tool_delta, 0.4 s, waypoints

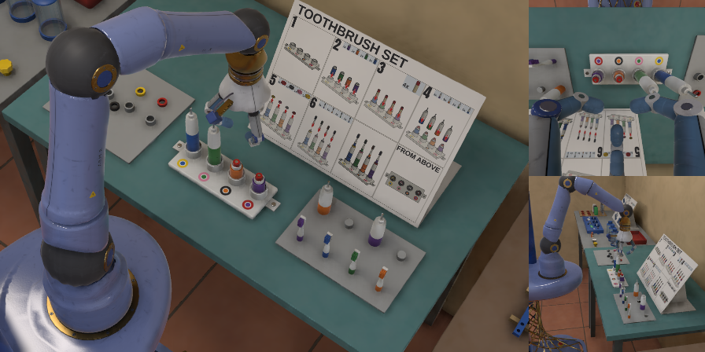R 4 1162 914, -1 100 0, -41 0 91, 38, tips 0 -27 132, 23 14 132, -23 13 132. Base. Camera 2186, 3 82 57, 100 -4 0

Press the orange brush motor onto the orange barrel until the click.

R395382526500500500499t500500500i499500500m500500500 B500500500
